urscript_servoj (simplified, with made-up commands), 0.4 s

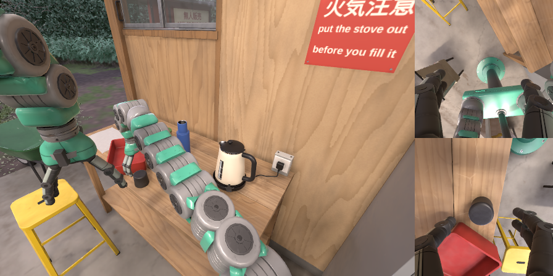R joints -9 24 -2 0 1 36 -112, 804 -47 129, 0 0 -100, -58 81 0, 99, tips 0 -59 145, 12 58 146, -12 58 146. L joints -22 1 1 20 -2 33 101, 430 76 388, 0 0 -100, -19 -98 0, 126, tips 0 75 145, 12 -74 147, -12 -74 147. Camera 31 -40 715, 77 -38 -52, -44 -90 0
right: servoj([-0.1643, 0.4246, -0.0336, -0.0057, 0.0217, 0.6299, -1.9536])
right: rq_move(54)
right: set_thumb([0.000, -0.059, 0.145])
right: set_index([0.012, 0.058, 0.146])
right: set_middle([-0.012, 0.058, 0.146])
left: servoj([-0.3775, 0.0111, 0.0173, 0.3421, -0.0353, 0.5801, 1.7548])
left: rq_move(0)
left: set_thumb([0.000, 0.075, 0.145])
left: set_index([0.012, -0.074, 0.147])
left: set_middle([-0.012, -0.074, 0.147])

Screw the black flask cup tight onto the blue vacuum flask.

right: servoj([-0.1609, 0.4405, -0.0368, -0.0113, 0.0198, 0.6211, -1.9510])
right: rq_move(80)
right: set_thumb([0.000, -0.053, 0.145])
right: set_index([0.012, 0.050, 0.146])
right: set_middle([-0.012, 0.050, 0.146])
